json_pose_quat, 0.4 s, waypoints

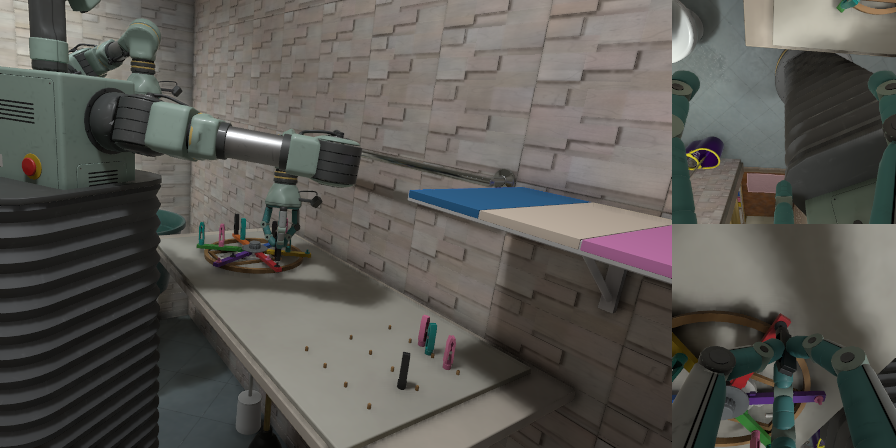R 338 -371 938, -12 -4 -99, -85 52 8, 7, tips 0 -8 145, 10 5 146, -14 7 146. L 326 53 1166, 0 0 -100, 0 -100 0, 142, tips 0 82 147, 71 -41 147, -71 -41 147. Base. Camera -642 -867 1279, 91 33 -25, 36 -93 10
{"right": {"position": [0.338, -0.371, 0.938], "rotation": [0.061, 0.491, -0.869, -0.013], "gripper": 0.007, "thumb": [0.000, -0.008, 0.145], "index": [0.010, 0.005, 0.146], "middle": [-0.014, 0.007, 0.146]}, "left": {"position": [0.326, 0.053, 1.166], "rotation": [0.001, -1.000, 0.000, 0.001], "gripper": 0.142, "thumb": [0.000, 0.082, 0.147], "index": [0.071, -0.041, 0.147], "middle": [-0.071, -0.041, 0.147]}, "base": [0.000, 0.000, 0.000]}

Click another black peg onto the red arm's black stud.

{"right": {"position": [0.338, -0.371, 0.925], "rotation": [0.063, 0.495, -0.867, -0.009], "thumb": [0.000, 0.006, 0.137], "index": [-0.015, -0.004, 0.130], "middle": [0.012, -0.004, 0.129]}, "left": {"rotation": [0.000, -1.000, 0.000, 0.001]}}
